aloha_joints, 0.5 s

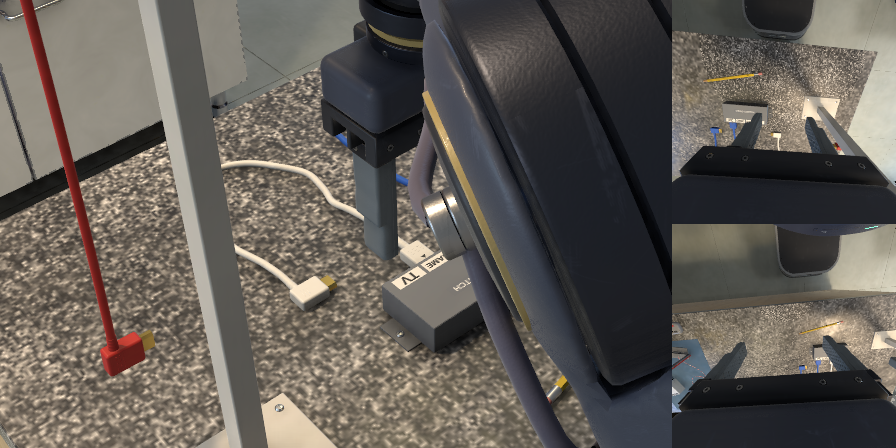R joints -9 6 8 93 -20 88 18, 391 -214 281, 0 0 -100, 0 100 0, 110. L joints -24 34 2 77 -20 78 31, 496 69 203, 0 0 -100, 0 100 0, 62. Torso joints 507. Camera 115 400 641, 62 -43 -66, -61 -79 -6
[-0.414, 0.585, 0.037, 1.352, -0.346, 1.370, 0.544, 0.56, -0.151, 0.099, 0.138, 1.615, -0.349, 1.535, 0.321, 1.00, 0.507]

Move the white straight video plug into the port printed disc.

[-0.430, 0.937, 0.030, 0.996, -0.357, 1.361, 0.540, 0.33, -0.151, 0.097, 0.138, 1.616, -0.348, 1.536, 0.321, 1.00, 0.507]
